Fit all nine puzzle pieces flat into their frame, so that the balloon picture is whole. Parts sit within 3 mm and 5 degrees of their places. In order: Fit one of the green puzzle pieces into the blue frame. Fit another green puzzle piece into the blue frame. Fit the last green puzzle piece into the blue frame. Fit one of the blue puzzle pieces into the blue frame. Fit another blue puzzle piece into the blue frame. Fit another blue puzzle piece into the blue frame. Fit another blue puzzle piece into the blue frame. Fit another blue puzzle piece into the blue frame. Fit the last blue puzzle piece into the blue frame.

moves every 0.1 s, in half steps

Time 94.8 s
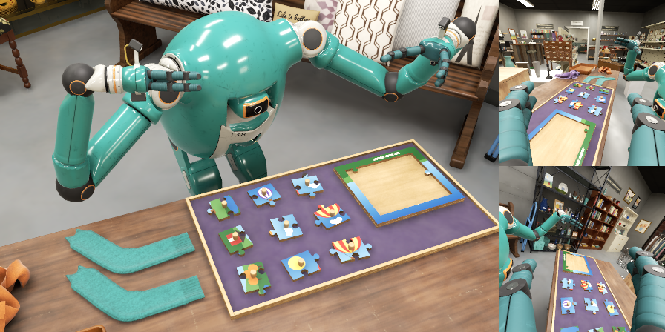C541 R469636482599508513515458410126t500425646i512574647m488574647e391703474 L598650515429507430430502571126t500575645i512426647m488426647e611707587

Lt500499500i500501500m500501500
R501498498 L499500497t500491500i500509500m500509500
R501496498 L497500493498502499500t500488500i500512500m500512500
R502494497 L489500484498504496500t500489500i500511500m500511500
R506490494502502501500 L481502470497506493500t500492500i500511500m500511500
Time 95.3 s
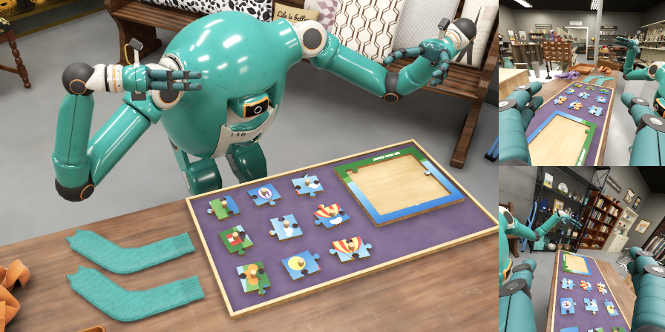C541 R469635482599508513515458410126t500425646i512574647m488574647e391702473 L598650514428507431431503572112t500565646i512436647m488436647e611707586

R508484491 L468504448497508489500t500493500i500511500m500511500
R508482491502502501500 L456506429501512482500t500494500i500511500m500511500
R509478489502504501500 L448510417509510473500t500494500i500511500m500511500
R510476487 L444516412518506466500t500494500i500511500m500511500
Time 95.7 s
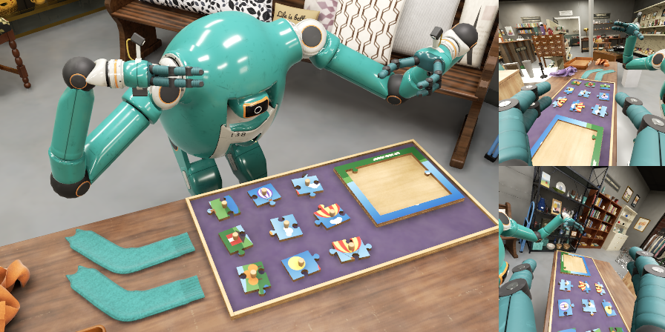C541 R471632480599509511513459410126t500425646i512574647m488574647e389697471 L588651500425518437438510578089t500556646i512450647m488450647e613701575

R513472487502504501500 L439520412528498461500t500493500i500511500m500511500
R514472485502504501500 L440524414536486461500t500492500i500511500m500511500
R512472484502504501500 L443528421538474465500t500491500i500512500m500512500e504424444
R512470484502504501500 L446532427541462471500t500491500i500512500m500512500e494428440
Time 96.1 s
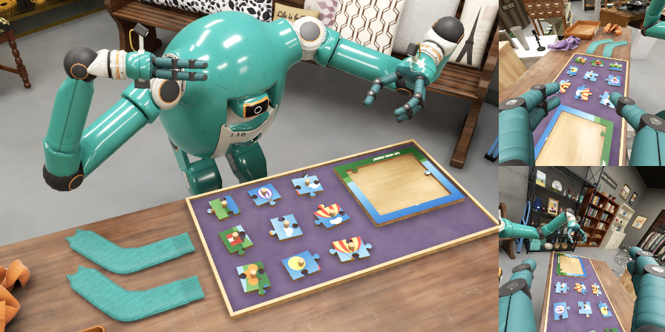C541 R474626476599510508512461409126t500425646i512574647m488574647e388689469 L576658481439552441435509575067t500547646i512463647m488463647e615685562

R514468485502506501500 L451534435543450484500t500491500i500512500m500512500e488440443
R514468485502506501500 L458538442540440499500t500491500i500512500m500512500
R514470485502504501500 L467540450538436518500t500489500i500506500m500506500
R514470485502504501500 L475536457535436538500t500488500i500505500m500505500
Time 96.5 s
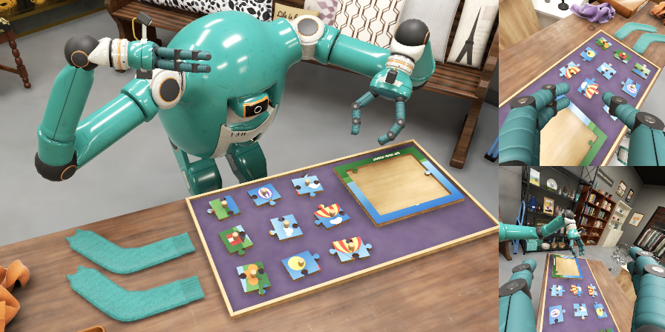C541 R477619473599511505509462408126t500425646i512574647m488574647e386680468 L567666469464572441411490544043t500536646i512476647m488476647e611676551

R514472485502504501500 L483534466532434548500t500487500
R511474486502504501500 L488534474533430550500t500496499i500505499m500505499
R510476487502504501500 L494532480535426547500t500489496i500510497m500510497
R509478489502504501500 L496528484535422542500t500495499i500503499m500503499e486508480
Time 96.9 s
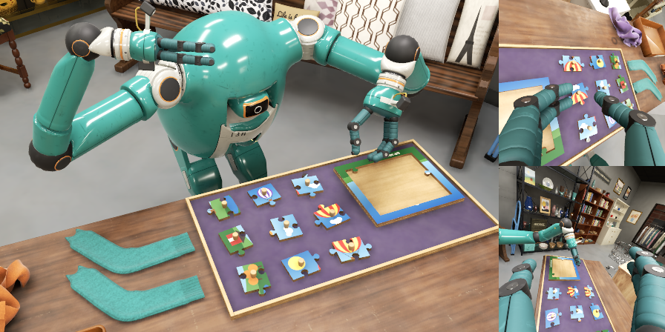C541 R479613470599512503507463407126t500425646i512574647m488574647e386672468 L565673462468575442412454489027t500525645i512481646m488481646e608678547

R508480491 L498526487532418536500t500489497i500505498m500505498e483502473
R507484492500502500500 L502524489531416530500t500501502i500495502m500495502e482496472
R504488493500502500500 L503522490529412525500
R502492497 L503522490527408521500e483466471
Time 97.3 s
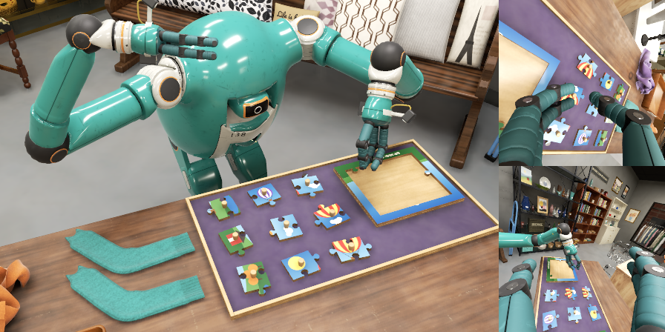C541 R481610468599513501506464407126t500425646i512574647m488574647e385667468 L565679460485583446450447432022t500520645i512481646m488481646e604677541

R501496498 L503524488524408515500i500498500m500498500e488444477
L506524487520408510500e487424476
L503528483514414504500e476426469
L497532477510424499500e465442462
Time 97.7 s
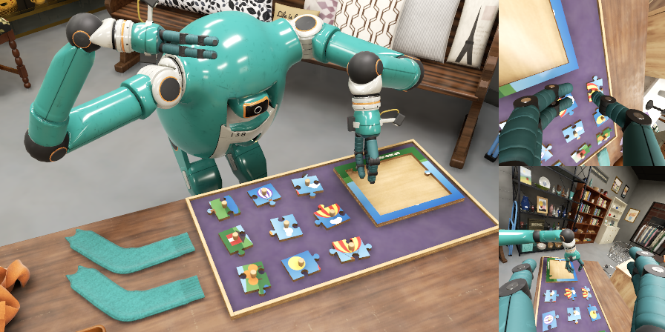C541 R481609468599513501506464407126t500425646i512574647m488574647e385666468 L566685457512590458509457410025t500522646i512479646m488479646e601664535

L492534474507446497500e463464464
L492538474502470497500e472492473
L493530481500488500500
L496516491
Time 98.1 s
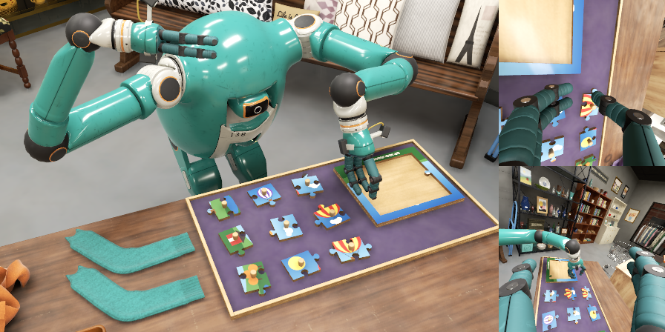C541 R481609468599513501505464407126t500425646i512574647m488574647e385666468 L565691453524591465532459414025t500522646i512479646m488479646e594660529

L499508497
hold
hold
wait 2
B500497499
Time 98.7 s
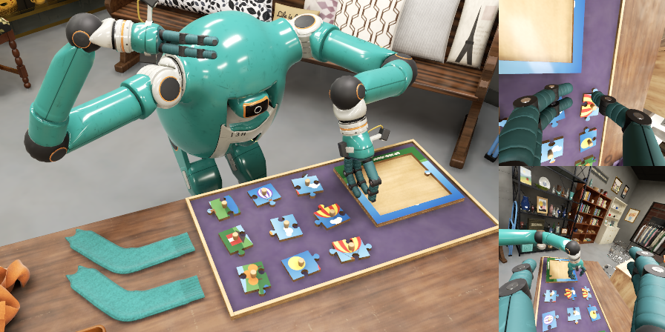C541 R481609468599513501505464407126t500425646i512574647m488574647e385666468 L565693452524591465532459415025t500522646i512479646m488479646e594661529

B501492497
B501486495
B501481493
B501477492
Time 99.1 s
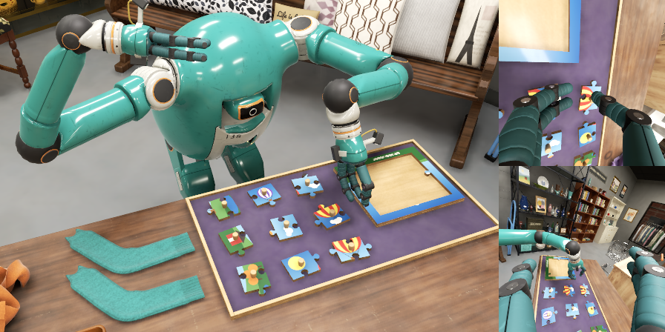C541 R477609465599513500505464407126t500425646i512574647m488574647e379666466 L561693449523591465531459414025t500522646i512479646m488479646e589661524

B502473490
B502470489
B502467488
B502465487
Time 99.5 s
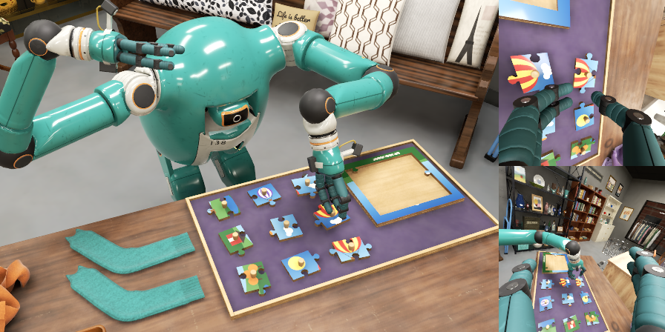C541 R461609457599513496501464407126t500425646i512574647m488574647e366666462 L545693438522591464528459413025t500522646i512479646m488479646e577661514

B502463487
B502463487
B502464487
B502465487
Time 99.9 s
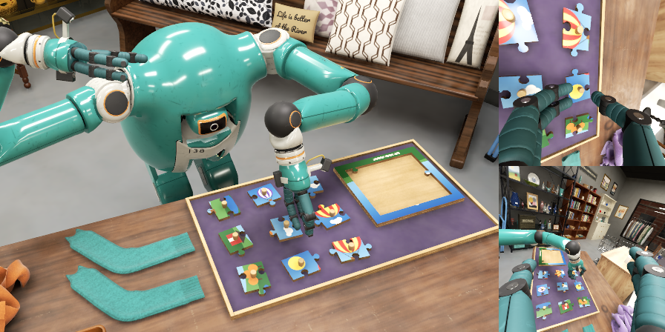C541 R446609450599513493498464407126t500425646i512574647m488574647e348666457 L528693427521591464525459412025t500522646i512479646m488479646e562661500

R502500501 B502466488
B502469489
B502472490
B502476491
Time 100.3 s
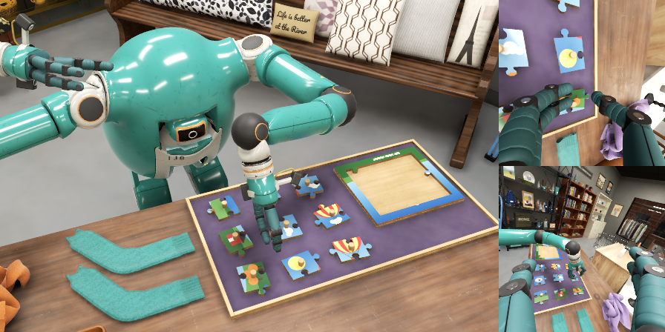C541 R428609442599513489494464407126t500425646i512574647m488574647e333666454 L510693416519591463522459411025t500522646i512479646m488479646e548661490

B501481493
B501486495
B501491496
hold
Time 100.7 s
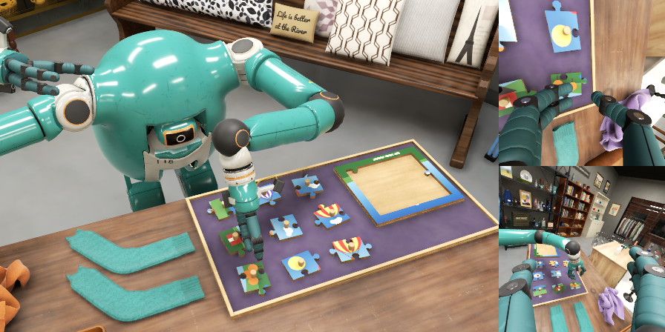C541 R421609439598513487493464407126t500425646i512574647m488574647e326666452 L502693412519591463520459411025t500522646i512479646m488479646e541661484

L502502501
hold
hold
hold
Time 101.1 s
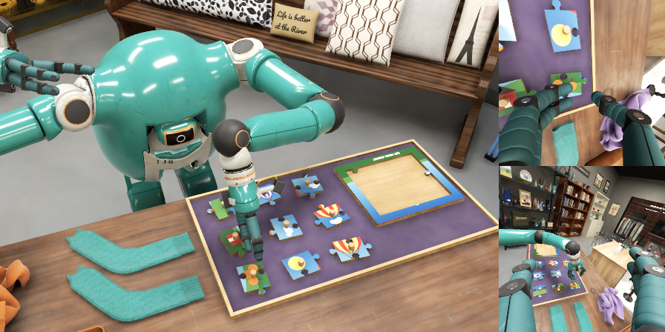C541 R421609439598513487493464407126t500425646i512574647m488574647e326666452 L502693412519591463520459411025t500522646i512479646m488479646e541661484

hold
L501500498504500502500
L501500494522500510500e478482486
L498500488544500519500e456456476
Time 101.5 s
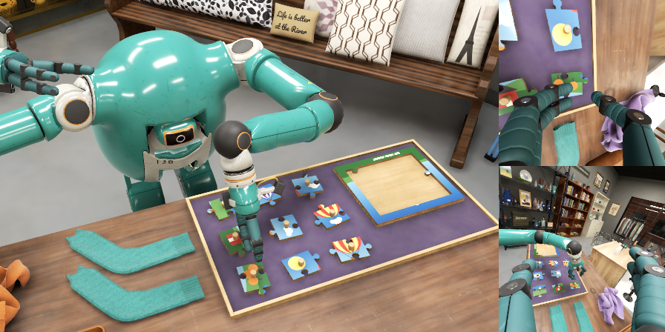C541 R421609439598513487493464407126t500425646i512574647m488574647e326666452 L502693412516594469521466408025t500522646i512479646m488479646e540659483

L497506486551500524500e441456470
L497522488547500522500e433482469
L500540491538500519500
L500548496520500509500
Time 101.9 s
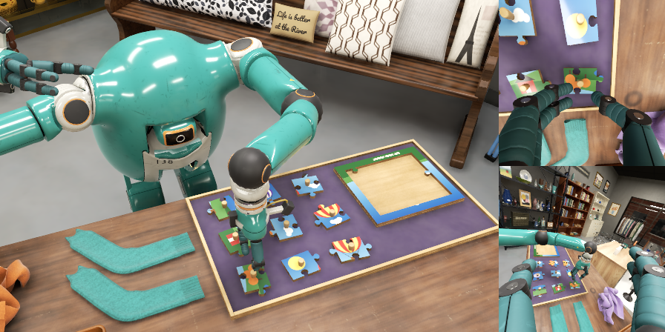C541 R421609439598513487493464407126t500425646i512574647m488574647e326666452 L500697410501600500523499403025t500522646i512479646m488479646e526655477

L501542498
L502522501
hold
hold
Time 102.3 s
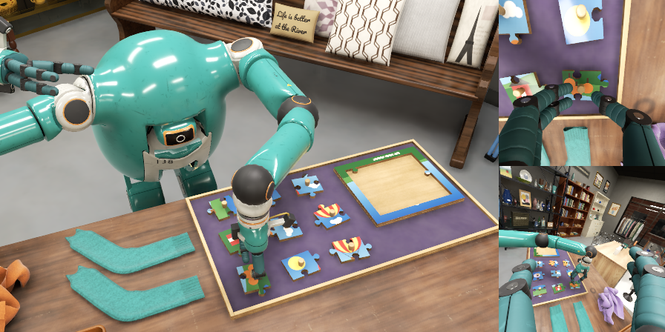C541 R421609439598513487493464407126t500425646i512574647m488574647e326666452 L501703410499600505523505403025t500522646i512479646m488479646e526657476

hold
L500502500t500498500
L500506500t500492498i500505499m500505499
L498510499t500498500i500501500m500501500
L498512499499498502500t500492497i500507498m500507498
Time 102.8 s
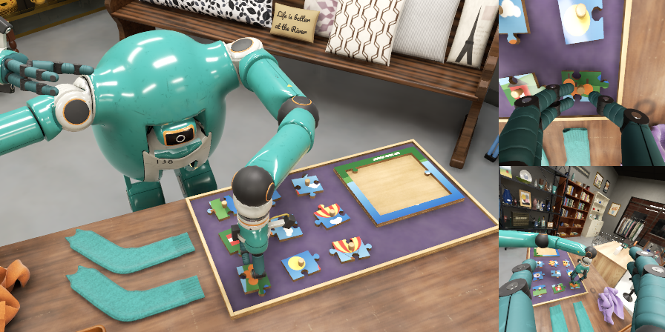C541 R421609439598513487493464407126t500425646i512574647m488574647e326666452 L501704410499600505524505403020t500518645i512481646m488481646e526658476

L500512500t500501501i500501501m500501501
L500510500500500500500t500495498i500503499m500503499
L500512500t500503501i500498501m500498501
L500512500i500499501m500499501
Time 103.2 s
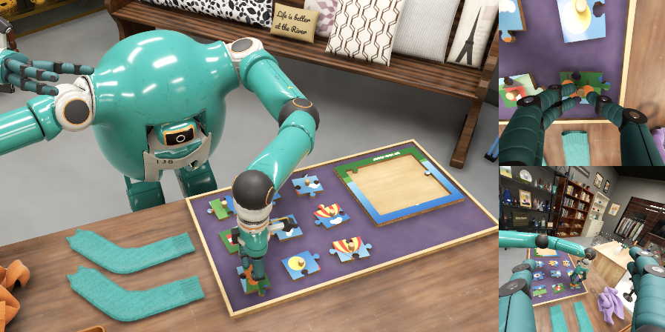C541 R421609439598513487493464407126t500425646i512574647m488574647e326666452 L500707410499600505524505403014t500515644i512484646m488484646e526660476

L500510500i500499501m500499501
L500510500
L500510500
L500508500
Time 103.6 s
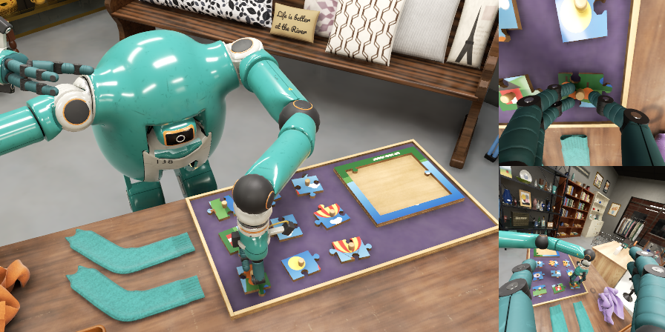C541 R421609439598513487493464407126t500425646i512574647m488574647e326666452 L501709410499600505524505403018t500518645i512483647m488483647e526661477

L500506500
L500506500
L500504500
L500500500
hold
Lt500501501
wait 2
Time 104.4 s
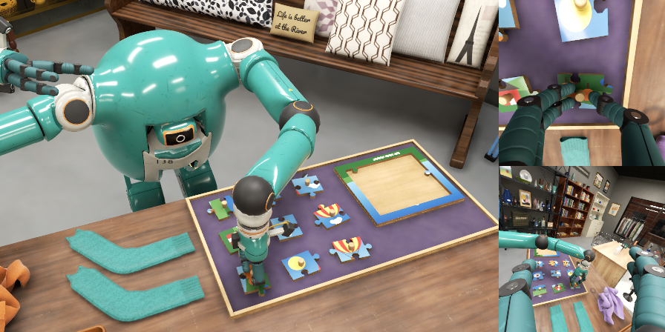C541 R421609439598513487493464407126t500425646i512574647m488574647e326666452 L500710410499600505524505403018t500518645i512483647m488483647e527661477

hold
Lt500497501i500504500m500504500
Lt500495500i500505500m500505500
Lt500495500i500505500m500505500
Lt500494500i500506500m500506500
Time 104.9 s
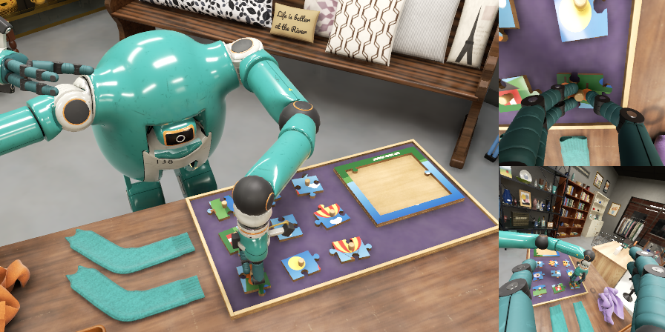C541 R421609439598513487493464407126t500425646i512574647m488574647e326666452 L500710410499600505524505403009t500513646i512487647m488487647e527661477

Lt500494500i500505500m500505500
Lt500494500i500503500m500506500
Lt500498499i500502499m500502499
Lt500496497i500504498m500503498
Lt500496497m500503498
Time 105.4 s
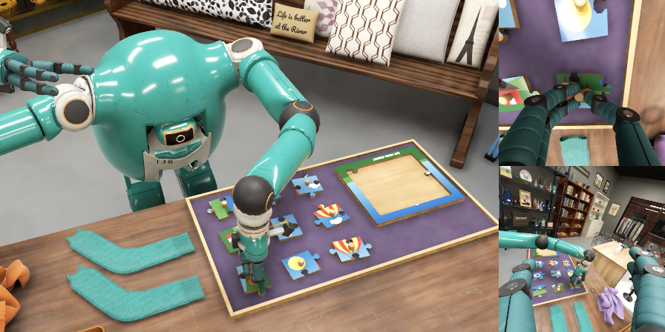C541 R421609439598513487493464407126t500425646i512574647m488574647e326666452 L500710410499600505524505403003t500510646i512489647m488491647e527661477

Lt500495498i500505498
Lm500503499
Li500504499
hold
L500492500
L500480500498500499500
L502464505485498494500
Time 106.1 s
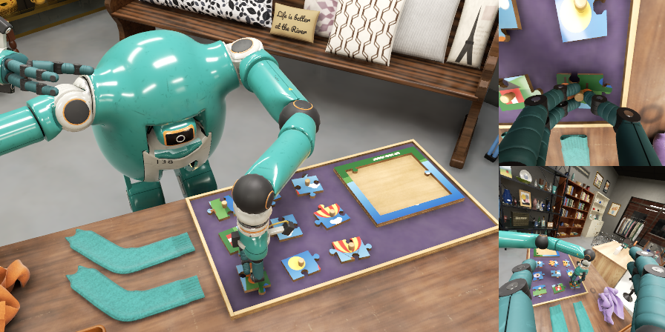C541 R421609439598513487493464407126t500425646i512574647m488574647e326666452 L500708410499600504524504403002t500510645i512490647m488491646e527660477

L507454514471494487500
L521454531461486483500
L532458547459478484500
L548468564459466489500
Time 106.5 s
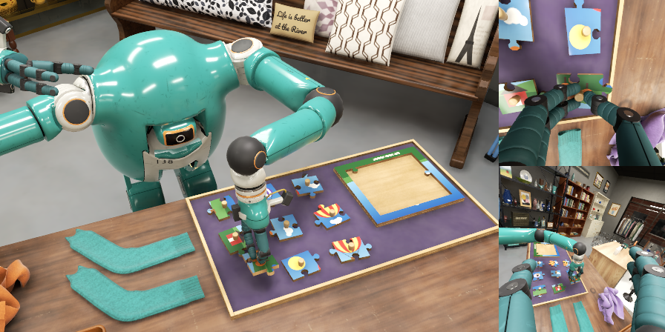C541 R421609439598513487493464407126t500425646i512574647m488574647e326666452 L505699415512597479533476409002t500510645i512490647m488491646e543656486

L568478584467454496500
L585490600477446503500t500495498i500505498m500504499
L591496607487442510500
L593500608494440515500
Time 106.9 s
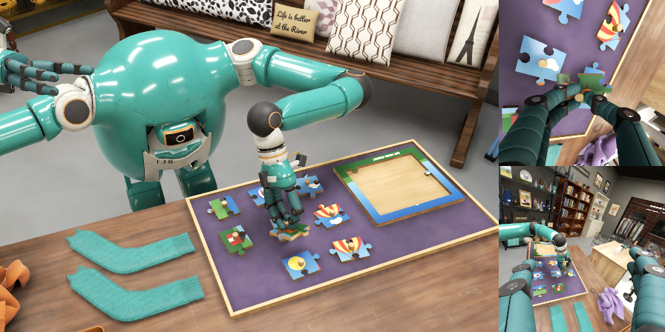C541 R421609439598513487493464407126t500425646i512574647m488574647e326666452 L522695435522591466563460434002t500510645i512490647m488491647e562656505

L595502609495438515500
L597502609495438515500
L597502609494438513500
L595500608497438512500e532474634
